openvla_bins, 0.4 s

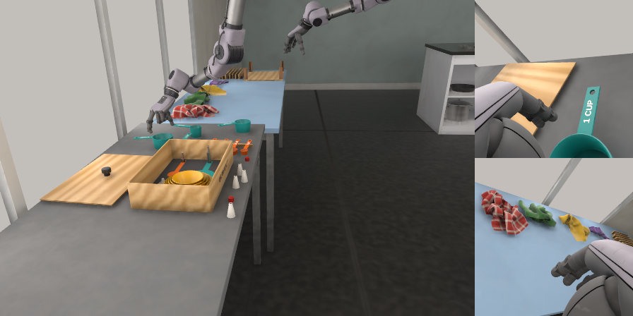R 297 -556 1915, 4 92 38, -66 -27 70, 96, tips 15 -12 123, 26 105 124, 5 106 125, -16 106 122, -40 102 103. L -335 -139 1612, 4 92 39, 71 -30 64, 96, tips 15 13 123, 26 -102 126, 5 -106 125, -11 -40 66, -27 -38 60. Base. Camera 573, -4 -92 -38

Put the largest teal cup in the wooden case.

128 128 128 128 128 128 255 128 128 128 128 128 128 128 128 128 128 128 128 128 128 128 130 144 136 128 128 128 255 128 128 128 128 128 128 128 128 128 128 128 128 128 128 128 128 128 128
